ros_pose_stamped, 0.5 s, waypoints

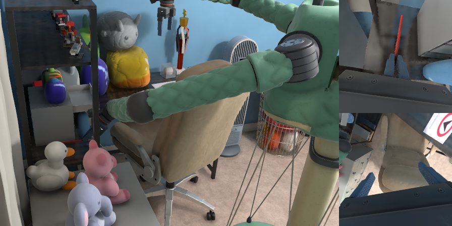R 744 -181 538, 0 0 -100, 0 -100 0, 110. L 948 243 69, 52 44 -73, 63 -77 -1, 7. Camera 49 1486 1074, 31 -82 -49, -92 -39 7
right_pose: {position: {x: 0.7436, y: -0.1810, z: 0.5380}, orientation: {x: 1.000, y: 0.000, z: -0.001, w: 0.000}}
right_gripper: {position: 0.1100}
left_pose: {position: {x: 0.9478, y: 0.2425, z: 0.0691}, orientation: {x: -0.878, y: -0.311, z: -0.341, w: 0.128}}
left_gripper: {position: 0.0071}

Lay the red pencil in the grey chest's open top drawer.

right_pose: {position: {x: 0.7434, y: -0.1810, z: 0.5380}, orientation: {x: 1.000, y: 0.000, z: 0.000, w: 0.001}}
left_pose: {position: {x: 0.9110, y: 0.1722, z: 0.2546}, orientation: {x: -0.919, y: -0.050, z: -0.362, w: 0.148}}
left_gripper: {position: 0.0004}
